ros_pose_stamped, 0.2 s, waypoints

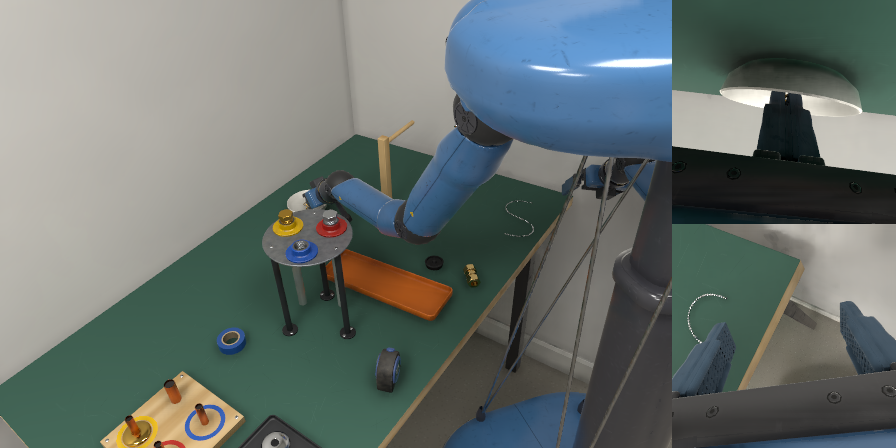R 391 -236 835, 64 -4 -77, -30 -93 -20, 94. L 719 413 781, 74 25 -62, -31 95 0, 2. Camera -608 603 1686, 79 -15 -60, -26 -96 -11
right_pose: {position: {x: 0.3912, y: -0.2359, z: 0.8350}, orientation: {x: -0.923, y: 0.178, z: -0.340, w: 0.043}}
right_gripper: {position: 0.0940}
left_pose: {position: {x: 0.7191, y: 0.4130, z: 0.7806}, orientation: {x: -0.143, y: 0.889, z: 0.070, w: 0.430}}
left_gripper: {position: 0.0018}

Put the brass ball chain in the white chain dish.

right_pose: {position: {x: 0.3913, y: -0.2358, z: 0.8354}, orientation: {x: -0.923, y: 0.178, z: -0.340, w: 0.043}}
left_pose: {position: {x: 0.7191, y: 0.4130, z: 0.7811}, orientation: {x: -0.143, y: 0.889, z: 0.070, w: 0.430}}
left_gripper: {position: 0.0298}
